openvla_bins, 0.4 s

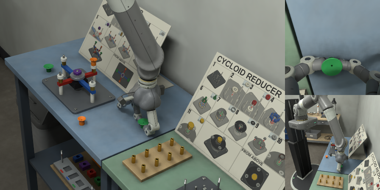R 2 106 1580, -7 81 58, -46 -55 70, 18, tips 0 -24 158, 30 123 158, 0 18 160, -30 121 160. Camera 962, 5 -83 -55

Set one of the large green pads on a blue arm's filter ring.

128 128 128 128 128 128 0 128 130 126 128 124 131 128 124 125 128 124 132
